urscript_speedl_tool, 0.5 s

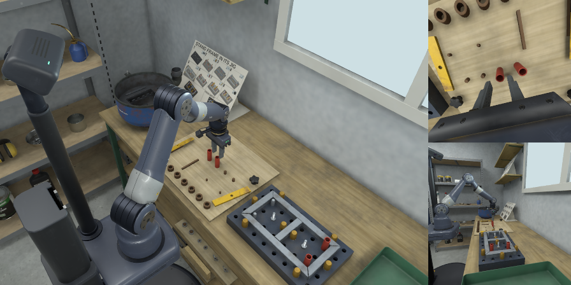R 22 1068 1073, 0 100 0, -63 0 77, 35. Base. Camera 1169, 0 68 73, 100 -1 0

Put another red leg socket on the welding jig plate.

speedl(in_tool([0.002, -0.002, 0.024, 0.00, 0.00, 0.00]), a=5)
rq_move(173)
set_base([0.000, 0.000, 0.000])
